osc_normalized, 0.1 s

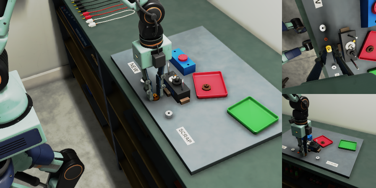R 447 -93 43, 0 0 -100, 100 -5 0, 21. Base. Camera 78 -808 761, 31 68 -67, 88 -47 -7

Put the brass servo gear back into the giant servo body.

[0.000, 0.000, -0.002, -0.007, -0.002, 0.000, 0.89, 0.000, 0.000, 0.000]
